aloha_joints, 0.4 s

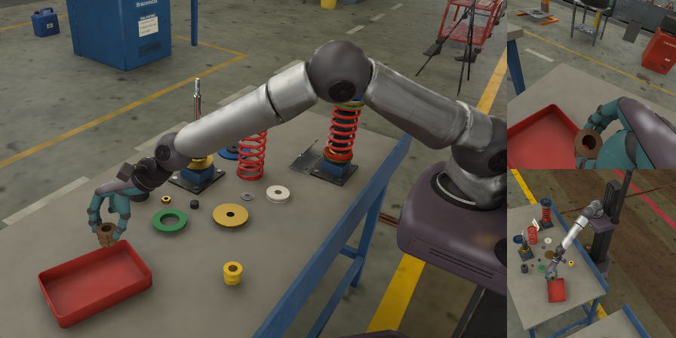R joints -42 66 -19 63 51 14 -3, 671 416 863, -3 37 -93, 100 9 0, 33, tips 15 22 124, 23 70 125, 6 70 125, -10 42 56, -22 42 51. Torso joints 695. Base. Camera 65 869 1502, 42 -72 -55, -84 -54 7
[-0.727, 1.145, -0.327, 1.102, 0.883, 0.249, -0.047, 0.35, 0.015, 0.022, 0.124, 0.023, 0.070, 0.125, 0.006, 0.070, 0.125, -0.010, 0.042, 0.056, -0.022, 0.042, 0.051, 0.695, 0.000, 0.000, 0.000]

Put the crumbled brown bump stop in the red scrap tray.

[-0.772, 1.264, -0.333, 0.962, 0.866, 0.263, -0.004, 0.19, 0.016, 0.036, 0.121, 0.022, 0.063, 0.123, 0.006, 0.063, 0.123, -0.011, 0.042, 0.056, -0.022, 0.042, 0.051, 0.695, 0.000, 0.000, 0.000]
